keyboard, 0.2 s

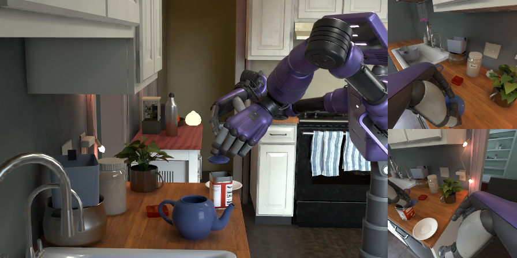R 166 414 2152, 12 79 -61, -98 0 -19, 62, tips 26 21 217, 26 143 220, 11 76 130, -17 70 116, -37 68 104. L 92 434 1820, -50 83 25, 47 2 88, 3, tips 29 -60 196, 31 -100 198, 12 -79 109, -18 -75 98, -39 -73 89. Camera 608, 0 18 98, 100 -1 0

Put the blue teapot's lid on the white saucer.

R> x1 L> d12 f10 w46 e4 x3
